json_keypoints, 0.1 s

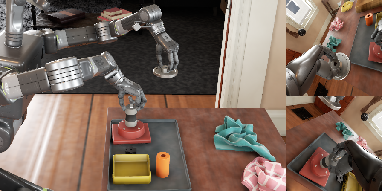R 498 -46 136, 0 1 -100, 98 21 0, 38, tips 15 20 124, 24 73 125, 6 73 125, -10 40 64, -21 39 57. L 628 123 240, 0 0 -100, -76 64 0, 32, tips 15 -24 124, 24 -71 126, 6 -71 125, -10 -43 56, -22 -41 51. Base. Camera 591 -1507 945, -3 89 -46, 100 4 2
{"right": {"points": [498.5, -46.7, 256.2, 470.4, -52.0, 136.1, 526.6, -40.0, 136.2], "thumb": [14.8, 20.2, 124.0], "index": [24.1, 72.8, 125.3], "middle": [6.0, 72.7, 124.8], "ring": [-10.0, 40.2, 63.8], "little": [-20.9, 38.9, 57.2]}, "left": {"points": [627.2, 122.3, 359.9, 607.7, 139.5, 239.9, 647.4, 106.2, 239.9], "thumb": [14.7, -23.8, 124.1], "index": [23.8, -70.5, 125.5], "middle": [5.9, -70.7, 125.3], "ring": [-10.4, -43.0, 56.1], "little": [-22.0, -41.5, 50.6]}, "base": [0.0, 0.0, 0.000]}

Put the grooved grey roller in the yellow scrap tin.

{"right": {"points": [498.3, -46.9, 272.5, 477.8, -50.6, 152.5, 519.1, -41.8, 152.6], "thumb": [16.7, 40.1, 120.0], "index": [23.0, 60.8, 123.2], "middle": [5.8, 62.7, 122.8], "ring": [-10.0, 40.2, 60.8], "little": [-20.5, 39.1, 54.7]}, "left": {"points": [626.9, 122.3, 362.5, 613.2, 134.6, 242.4, 641.6, 110.7, 242.5], "thumb": [16.7, -54.7, 113.1], "index": [22.1, -53.4, 121.2], "middle": [6.0, -55.4, 119.7], "ring": [-10.7, -42.5, 55.7], "little": [-21.6, -41.5, 50.6]}}
